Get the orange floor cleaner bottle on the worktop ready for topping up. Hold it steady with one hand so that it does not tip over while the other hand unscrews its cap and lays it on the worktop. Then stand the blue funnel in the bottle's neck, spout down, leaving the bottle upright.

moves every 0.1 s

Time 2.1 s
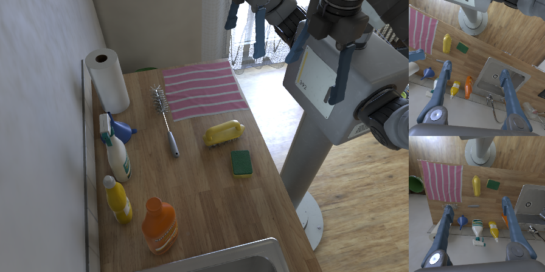C553 R527632428500600500548500412124e513597504 L557616374500600500548500412124e610591324

hold
R498501497 L497502499500499500500
R496504492499499501500 L493505496500498500494
R490508482497498502500 L484511492500496500500
R484514470495497504500 L474517486500493500494
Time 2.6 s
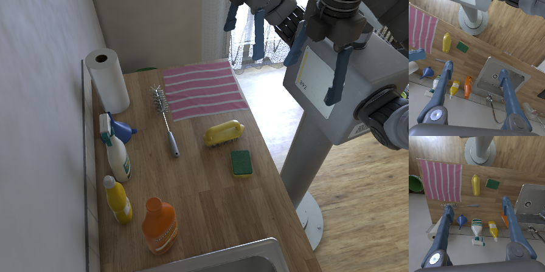C553 R526632426500600500548500412124e512597503 L556617374500600500549500413118e609591323

R477519458493495505500 L463525480500490500500
R472525448491494507500 L454531476500488500494
R469528442490493508500 L448535472500486500500
R468530440489493509500 L445537471500485500494
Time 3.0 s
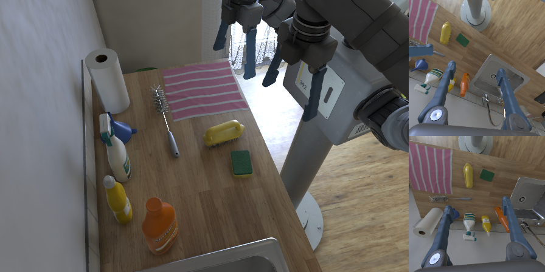C553 R518639412494599492553496415124e508601496 L543626367500600500559500419106e602596320

R468532439489492509500 L445537471500485500500
R468533439489492510500 L445538470500485501494
R468535440488492511500 L444538470500485501500
R468536440488492512500 L444537470499485501494
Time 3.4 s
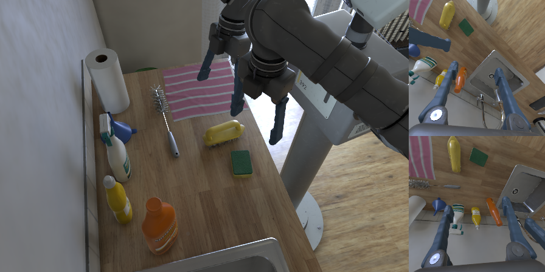C553 R509648396486597482560493420124e503607486 L528635359501600501570500428094e593602319

R468538441488491512500 L444537471499485501500
R469539442488491513500 L444537471499484501494
R470541443487491513500 L444538470500484501500
R470543444487491514500 L444538470500485501494
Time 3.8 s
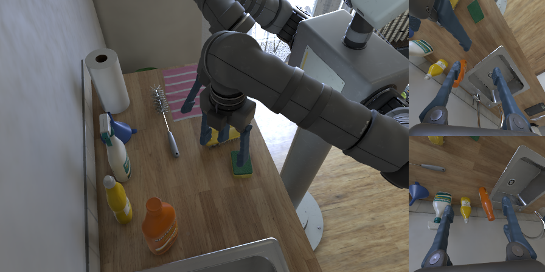C553 R498661376475591467568493427124e498616478 L509648349501600500582500442082e582608320

R471545446487491515500 L444538470500485501500
R472548448487491516500e485542481 L444538471499485501495e460527513
R475547452487491516500e486543483 L447536472499485501500
R478546458488491516500e487542486 L451533475499487501500
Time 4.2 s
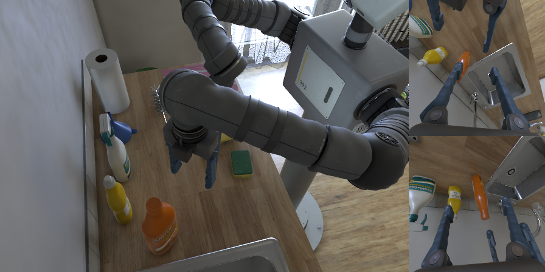C553 R490673362467583456575495434124e494627471 L494658341501600501589500454071e570616324

R482538466490493514500 L460526479499489501500
R488529475492495511500 L471519484499492501500
R493519485494497507500 L481512490
R496510492
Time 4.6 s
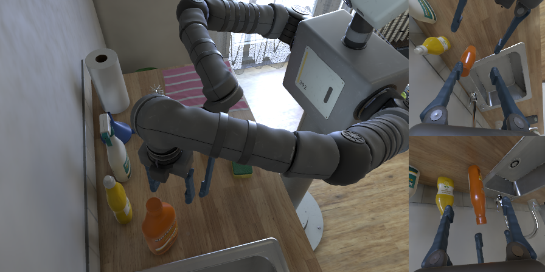C553 R485685351459573445580499440124e492636468 L482667335501600500594500465071e562621329

R498505497498499502500
hold
hold
hold
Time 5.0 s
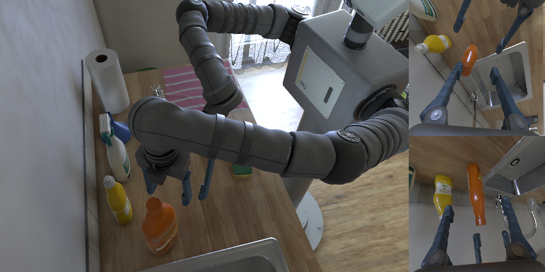C553 R484686350458571443581500441124e491638468 L480668334500600500594500466071e561622330

R498504498 L498501499
R496509495 L495501498500501500500
R492518489 L490503496500503500500
R487527483 L485505494500505500500
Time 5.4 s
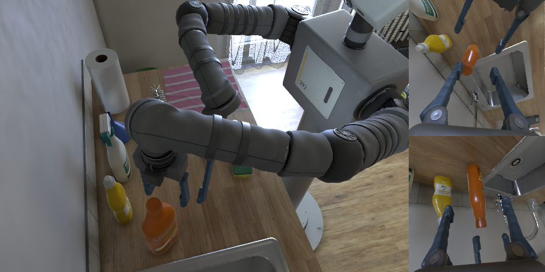C553 R483688349458571443580500441124e491639467 L479668334500600500594500465071e560622331

R483536477 L480507492500507500500
R480542473500500500496 L477509491500507500496
R479546471 L479511492500507500500
R478545470500500500482 L483513494500505500492
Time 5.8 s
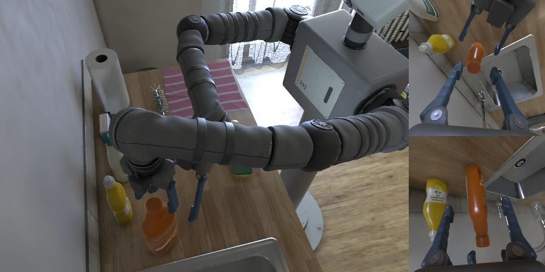C553 R477702340458571443580500441123e491647461 L472671331500600500591500458071e553626339

R479543471 L489515496500504500500
R480540472500500501473 L493516498500502500488
R482534475 L497516498
R485528479500500501495 L499515499
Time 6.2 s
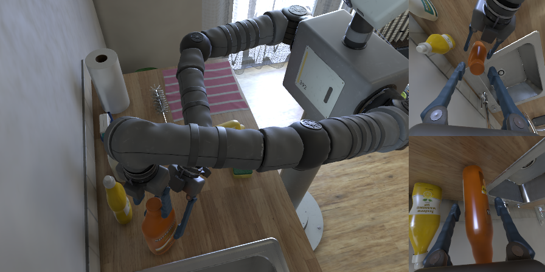C553 R471713333458571444581500441090e494656452 L470675330500600501590500456059e550629341

R488520484e507520485 L500512499
R492515489 L500509500
R495508493
R498504496
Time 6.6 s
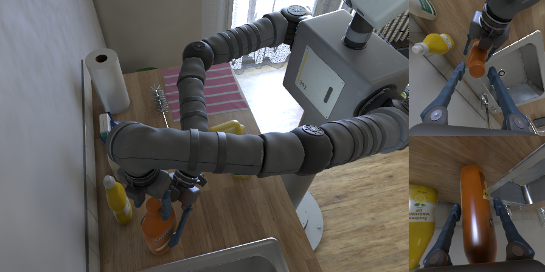C553 R468718328458571444581501441085e496661448 L469679330500600500590500456059e551630339

hold
R500501500500500500466
hold
hold
hold
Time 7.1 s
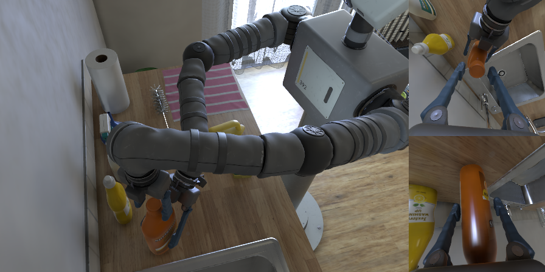C553 R468719328458571444581501441083e496662448 L470679330500600500590500456059e551630339

hold
hold
hold
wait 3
L500500501
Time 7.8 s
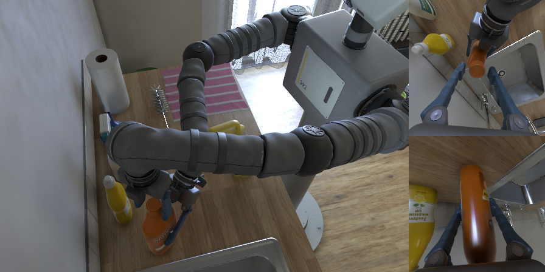C553 R468719328458571444581501441057e496662448 L470679330500600500590500456059e551630339

L500501502500500500460
L500501502500500500460
L500500501500500500460
L500500500500500500460
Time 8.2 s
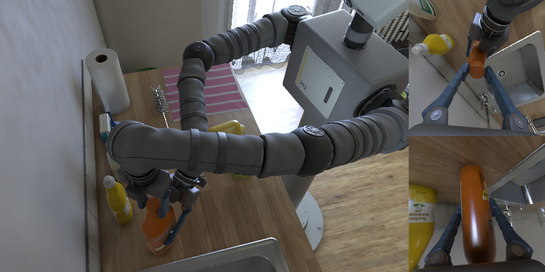C553 R468719328458571444580501441057e496662448 L470679331500600500590500456038e551630339

L500500500500500500461
hold
L500500500500499500500
L500500500500494500500
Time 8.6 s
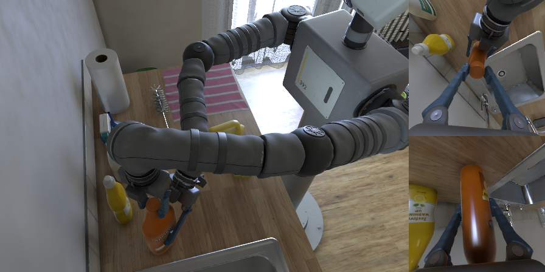C553 R468719328458571444581501441057e496662448 L470679331500600500590500456037e551630338

L500500500500486500500
L500499500500475500500
L500499500500464500500
L500499499500453500500
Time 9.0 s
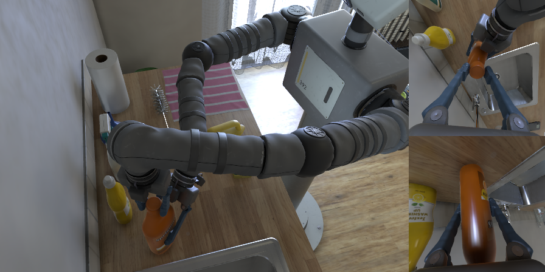C553 R468719328460571442582501443056e495662449 L470679331500600501597500477037e551630338

L500499499499444500500
L500499499499436500500
L500499499500431500500
L499499500500429500500
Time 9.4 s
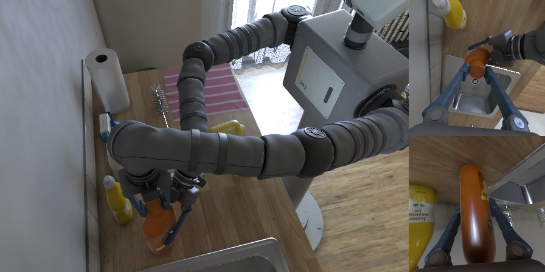C553 R468719328458571443581500441056e496662448 L470679331500600500591500541037e551631338

L499499500500428500500
L499499500500428500500
L499499500500428500500
L499499500500428500500
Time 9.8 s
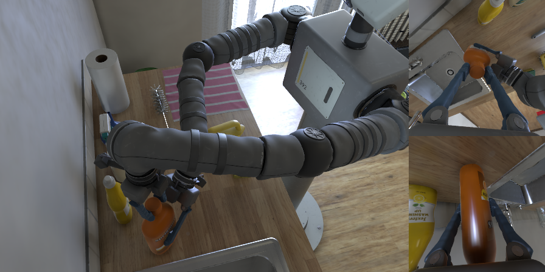C553 R468719328458571443581500441056e496662448 L470678331501600501538499593037e551631338

L499499499500428500500e498506499
L499499500500428500500
L499499499500428500500
L499499499500428500500
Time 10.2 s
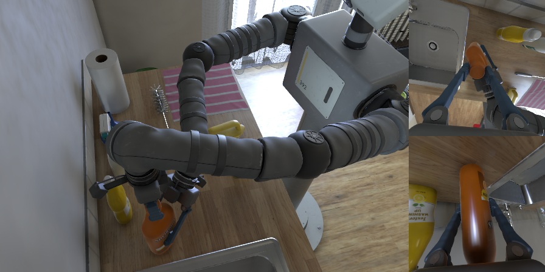C553 R468719328458571443581500441056e496662448 L470678331501600501473500596037e550633338

L499499499500428500500
L499499500499428500500
L499500500499428500500
L500499500499428500500
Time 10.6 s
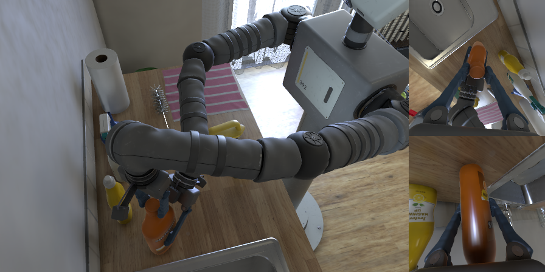C553 R468719328458571443581501441056e496662448 L470678331501600501414500551037e550633338

L500499499500428500500
R500500501 L500499499500428500500
L499499499500427500500
L499499499499427500500
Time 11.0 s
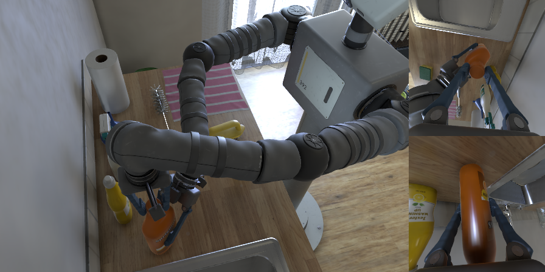C553 R468719328457571444581502441056e496662447 L470678331501600501405501468037e550634338

L499499499499427500500
L500499499499428500500
L500499499499428500500e500507496
L500499499499428500500e501505496
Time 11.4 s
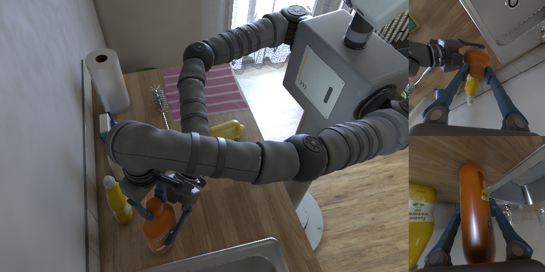C553 R468719328457571444581501441056e496661447 L470678331501600501453501412037e549635338

L500499499499429500500
L500499499499434500500
L500500499500441500500
L500499499500452500500
